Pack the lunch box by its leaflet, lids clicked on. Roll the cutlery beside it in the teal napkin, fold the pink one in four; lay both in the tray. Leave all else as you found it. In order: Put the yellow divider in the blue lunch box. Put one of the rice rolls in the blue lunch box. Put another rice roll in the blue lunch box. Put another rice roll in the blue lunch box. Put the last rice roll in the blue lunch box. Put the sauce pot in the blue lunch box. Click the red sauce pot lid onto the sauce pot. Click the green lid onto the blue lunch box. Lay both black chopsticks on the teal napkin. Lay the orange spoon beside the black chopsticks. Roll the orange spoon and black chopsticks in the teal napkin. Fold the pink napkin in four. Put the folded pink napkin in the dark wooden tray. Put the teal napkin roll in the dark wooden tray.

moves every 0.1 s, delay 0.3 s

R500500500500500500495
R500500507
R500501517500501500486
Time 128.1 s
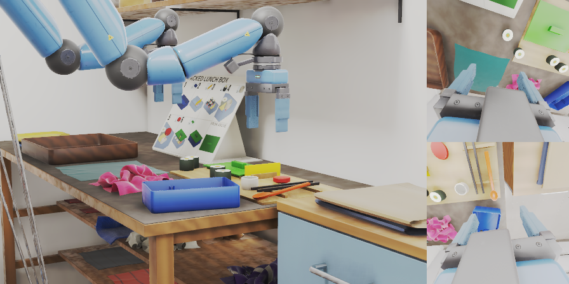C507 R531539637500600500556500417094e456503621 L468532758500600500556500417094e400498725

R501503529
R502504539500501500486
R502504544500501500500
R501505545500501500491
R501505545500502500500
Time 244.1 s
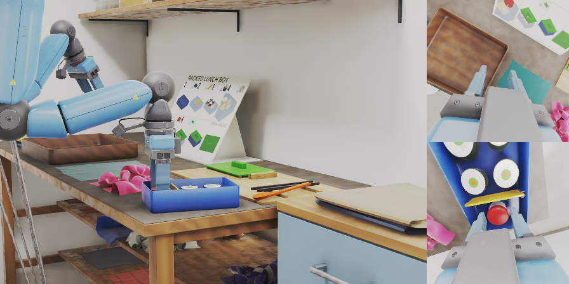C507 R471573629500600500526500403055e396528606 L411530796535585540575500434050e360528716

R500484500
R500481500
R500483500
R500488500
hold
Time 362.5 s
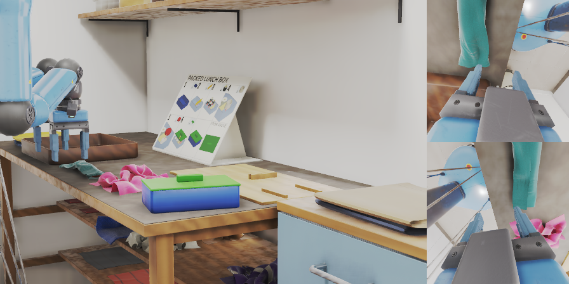C507 R405567714500600500588500547070e388529638 L382567759500600500412500453070e311527726

hold
L501500501
L501500501
hold
hold
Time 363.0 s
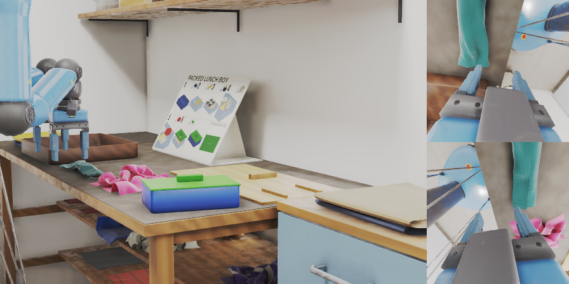C507 R405567713500600500588500547070e388529638 L382567759500600500412500453070e311527726

R502500504500500500493 L503500501500500500494
R506500509500500500482 L508500501500500500482
R509500514 L512500502
R511500517500500500470 L514500503500500500470
R511499519 L515499503
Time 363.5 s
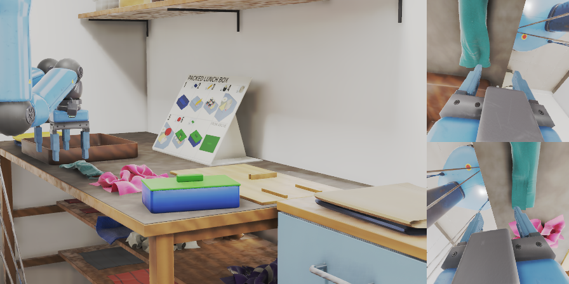C507 R405567715500600500588500547070e388530639 L383567759500600500412500453070e312528727

R511499518500500500469 L515499503500501500472
R511500518 L515499503
R511500518500500500488 L515500502500500500490
R511501517 L515502502
R510503516500500500494 L514503502500500500494
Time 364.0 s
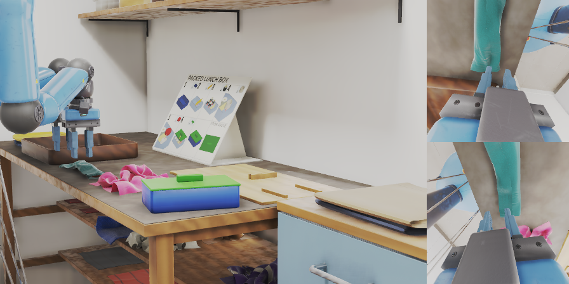C507 R411567724500600500589500547028e391530649 L391567761500600500411500454028e319529730

R509505514 L512504501
R507506511501500499496 L511506501500500500496
R507507510 L509507501
R507507510500500500500 L509507501
R505506508 L507506500
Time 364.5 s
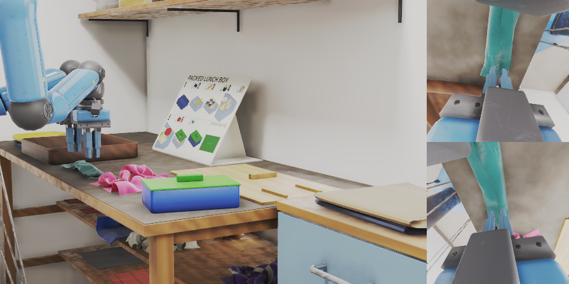C507 R417569733500600500588501547007e394529658 L399569762500600500411500454006e326530733

R503504506 L505504500
hold
R501500500500500500503 L500500500500500499504
R500499499500500500503 L500500500500500499504
R500499500500500500503 L500500500500500500504
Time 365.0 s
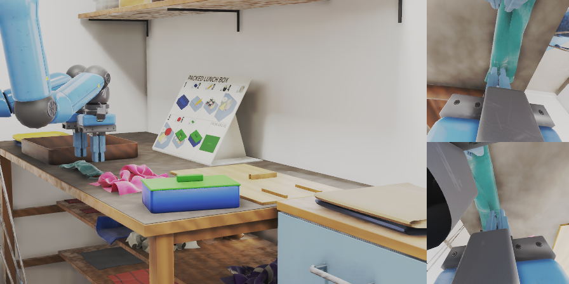C507 R420572737500600500588500547006e395528663 L402572762500600500411500454006e329530735

R500500500500500500503 L500499500500500500504
R500500500500500500503 L500499500500500500504
R500500500500500500503 L500500500500500500503
R500500500500500500503 L500500500500500500497
hold
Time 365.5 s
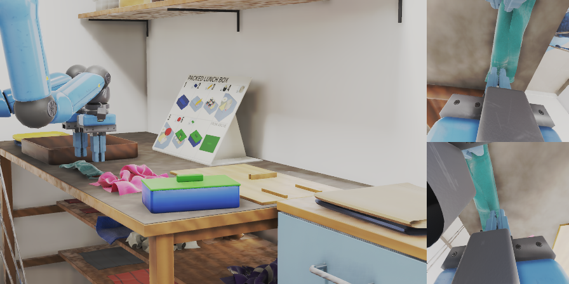C507 R420572737500600500588500547006e395528663 L402572762500600500411500454010e329530735

hold
R500499500500500500497
hold
hold
hold
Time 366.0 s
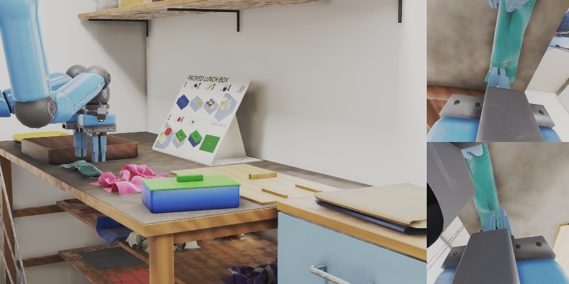C507 R420572737500600500588500547010e395528663 L402572762500600500411500454004e329530735

hold
hold
hold
L499499499
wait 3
L500500500500500500530
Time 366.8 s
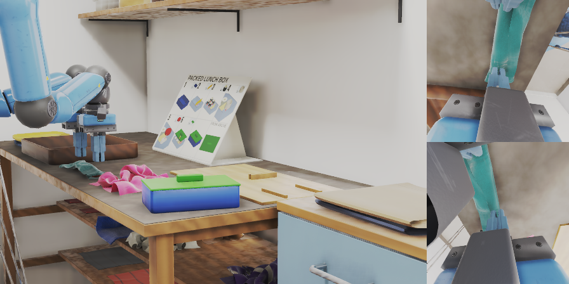C507 R420572737500600500588500547004e395528663 L402572762500600500411500454004e329530735

hold
hold
hold
hold
hold
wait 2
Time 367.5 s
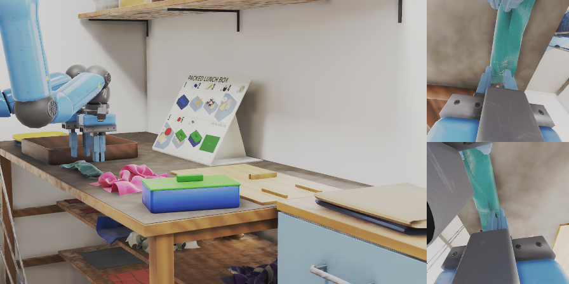C507 R420572737500600500588500547004e395528663 L402572762500600500411500454034e329530735

R499501500 L500501500
R499503499 L501502501
R499504499 L502503501
R499505499 L503503501
R498506499 L503503501
R498506499 L503504501
R499504499 L502505501
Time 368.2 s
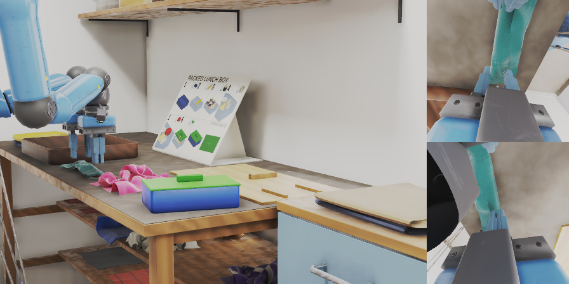C507 R419574737500600500588500547004e395528662 L403573762500600500411500454034e330530735

R500503500 L501505501
R500503500 L500505501
R500503500 L500506500
R499502500 L500506500
R500502500 L500506500
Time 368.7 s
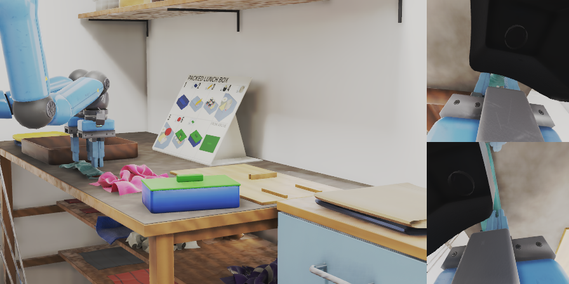C507 R419576737500600500588500547004e395528662 L404576763500600500411500454034e330530735

R500503500 L500505500
L500505500
R500501500 L500505500
R500501500 L500503500
R500501500
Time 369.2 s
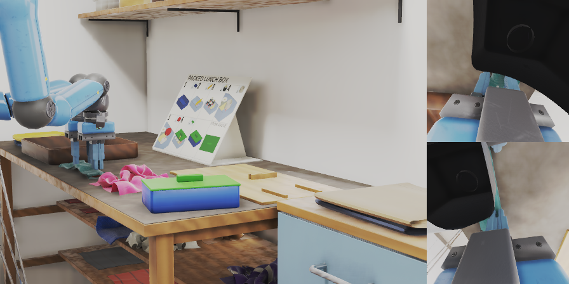C507 R419577737500600500588500547004e395528661 L404579763500600500411500454034e330530735

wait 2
R500501500
R499502501500500500508
hold
R498500500500500500514 L500501500
R497500500
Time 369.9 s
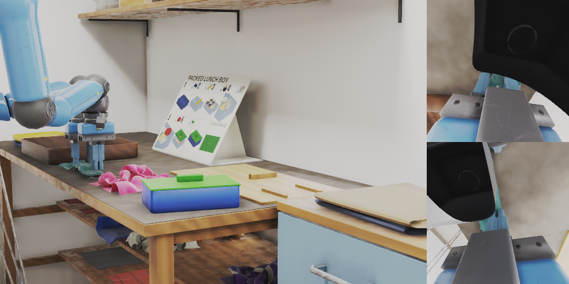C507 R419578737500600500588500547004e395528661 L404580763500600500411500454034e330530735

R497500500500500500508
R497500500
R497500500
hold
hold
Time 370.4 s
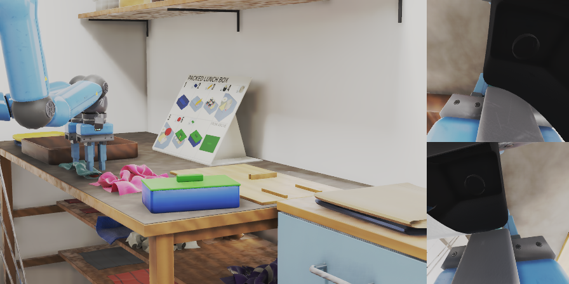C507 R418578737500600499589500546026e394528661 L404580763500600500411500454034e330530735

hold
R499500499501500500506
R497500499500500500513 L499500499
R496500499500500500500 L498500499
R496499499500500500520 L498500499
R496499498 L498500499
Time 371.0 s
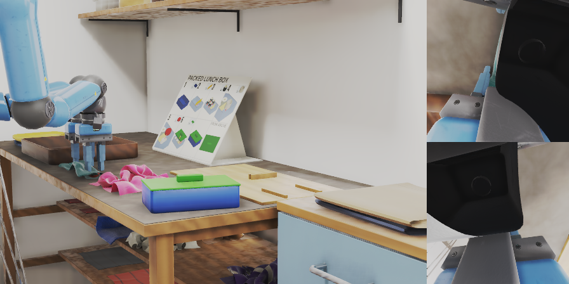C507 R417579737500600500588500547026e394528661 L404580763500600500411500454034e330530735

R497500498500500500507 L497500498
R497500498
R496500498500500500504 L498500499
R496501498 L498500499
R497501498 L498500499
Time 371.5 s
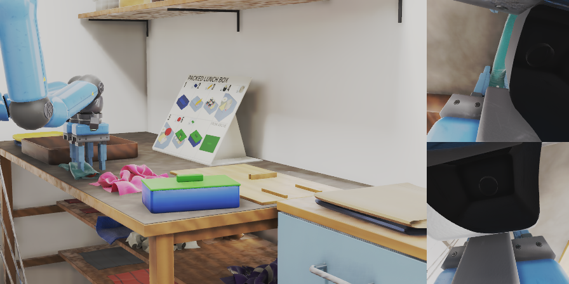C507 R415578736500600500589500547051e394529660 L403580762500600500411500454034e328530734

R497501498 L498499499
R498501499 L498499499
R499501500
R500501500500500500503
R500500500 L500500500
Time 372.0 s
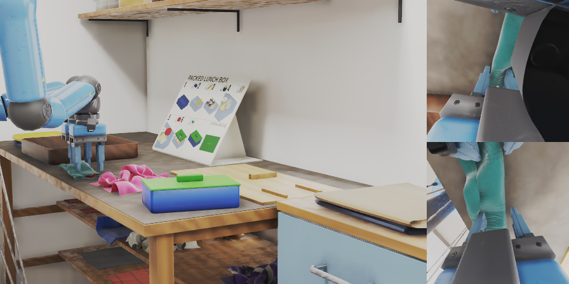C507 R413579735500600500588500547055e393529658 L402580762500600500411500454034e327530734

hold
hold
hold
hold
R499501500 L500500500500500500504
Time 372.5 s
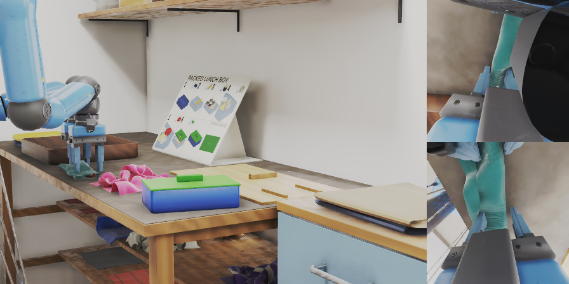C507 R413579735500600500588500547058e393529658 L402580762500600500411500454034e327530734

R498503501 L499500501
R498503501
R498501501 L499501501
hold
R500500500 L500500500
R500500500500500500497 L500499500500500500497
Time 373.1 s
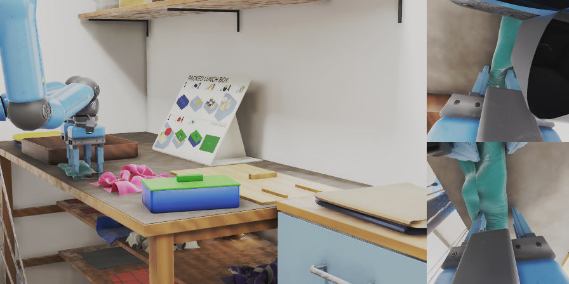C507 R412580735500600500588500547058e393529658 L401580762500600500411500454038e327530734

R500500500
L500500500
L501500500500500500508
L501500500500500500497
hold
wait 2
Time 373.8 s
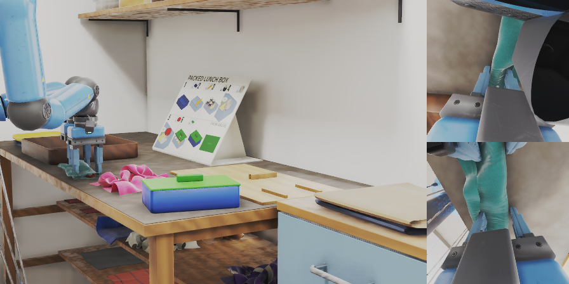C507 R412580735500600500588500547055e393529658 L401580762500600500411500454035e327530734

R500500500500500500497
hold
L499500500500500500497
L500500500500500500496
hold
R500500500500500500497 L500500500500500500497
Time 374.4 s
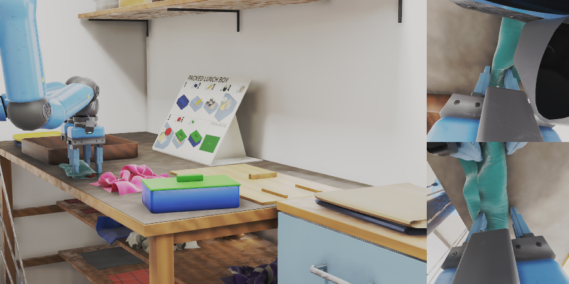C507 R412580735500600500588500547055e393529658 L402580762500600500411500454033e327530734

hold
R500500500500500500497
hold
hold
R500500500500500500497 L500500500500500500497
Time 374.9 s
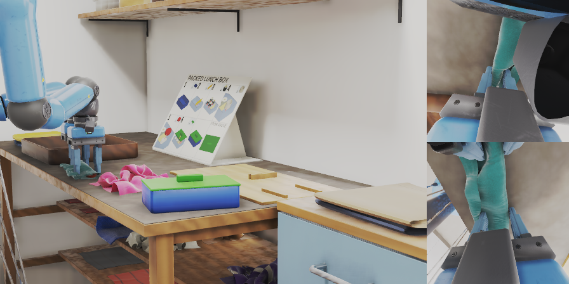C507 R412580735500600500588500547046e393529658 L401580762500600500411500454027e327530734

L500500500500500500496
R500500500500500500497
hold
R500500500500500500497
hold
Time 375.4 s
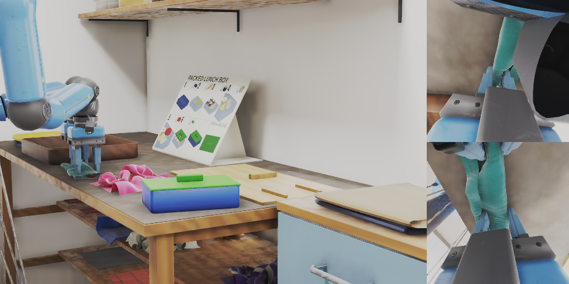C507 R412580735500600500588500547044e393529658 L401580762500600500411500454023e327530734

R500500500500500500497 L500500500500500500497
L500500500500500500496
R500500500500500500497
hold
R500500500500500500497 L501500500500500500497
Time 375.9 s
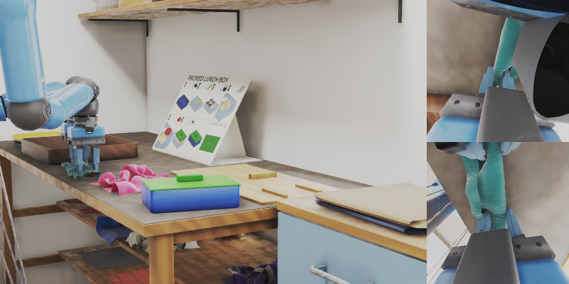C507 R412580735500600500589500547036e393529658 L401580762500600500411500454021e327530734

L501500500500500500508
L500500500500499500508
R499500499500500500497
hold
R499501500500499500500
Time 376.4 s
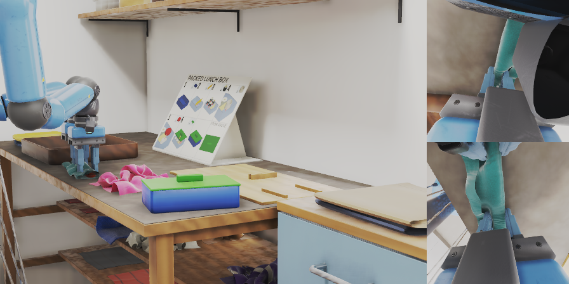C507 R412580735500600500589500546031e393529658 L402580762500600500411500454019e327530734

hold
L501500501
hold
hold
hold
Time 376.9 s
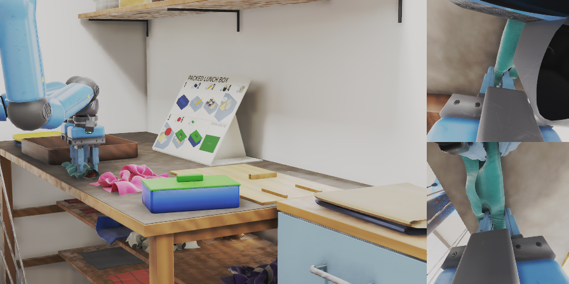C507 R412580735500600500589500546030e393529658 L401580762500600500412500453019e327530734

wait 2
R500499499 L501499500
R500497500 L501497500
R501495500 L501494501
R502491501500500500497 L500491501500500500508
R505486503501500499500 L502486501501500499500
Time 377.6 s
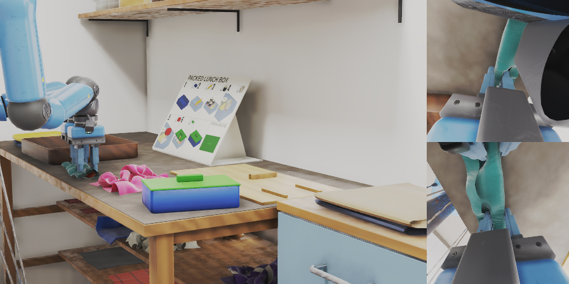C507 R412580735500600500589500546030e393529658 L402580762500600500412500453019e327530734

R507482504501500498500 L505482502501500498500
R508480505501500498496 L506480503501500498500
R510480505501500498497 L506481503501500498497
R511482506501500497500 L508483504501500498500
R507490504501500498497 L507490504501500499497
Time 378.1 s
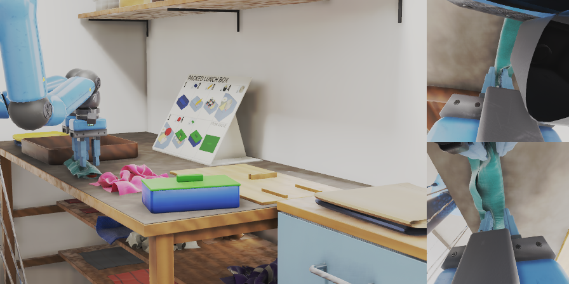C507 R414574736501600501588498547025e393529660 L403574763502600501412502453015e329530734

R502497501500500500500
R500500499500500500497 L500500500500500500497
R500500500500500500500
R500499500500500500497
hold
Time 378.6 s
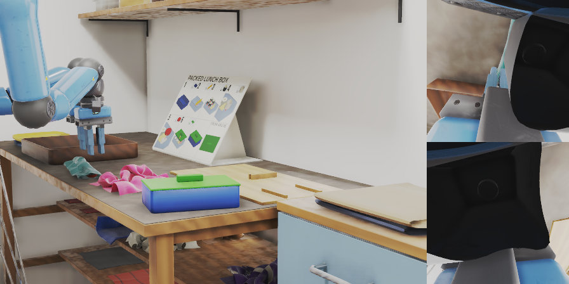C507 R418567739504600502588495547019e394528663 L406567765504600503412505453008e332530736

R500500500500500500497
hold
R499500500500500500497
hold
R500500500500500500525 L500500500500500500522
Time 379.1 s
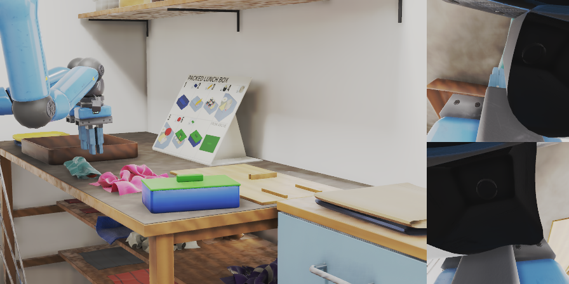C507 R418567739504600503588495547010e394528663 L406567765504600503412505453001e332530736

R499502499499500502500 L499502499499500502500
R497505498498500504535 L498504498498501504528
R495508497498500504500 L498507498498501504500
R495510497499500502522 L498510498499500502530
R495512497 L497511499
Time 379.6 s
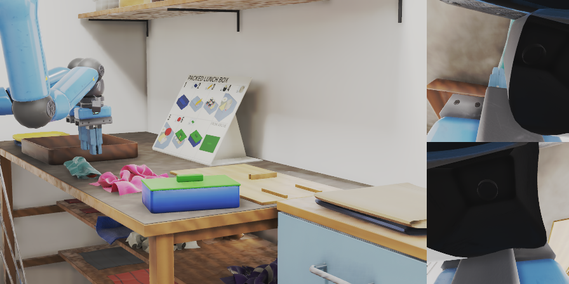C507 R418567738503600502588496547007e395528663 L406567764503600502412504453001e332530736

R496511497 L498511499500500499506
R497510498 L499510499
R498510499 L499509499500500500500
R499507500 L499506500
hold
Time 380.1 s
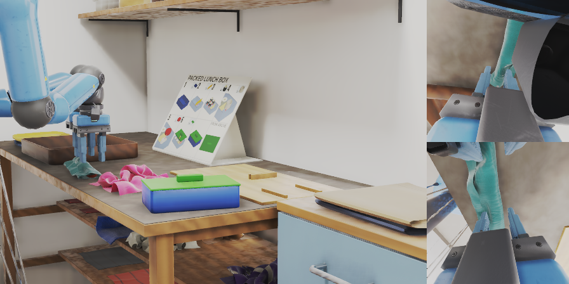C507 R415573737500600500588500547044e394528661 L405573764500600500411500454032e332530736

L500500500
hold
hold
R500503500 L500503500
R500506500500500500506 L500506500500500500506
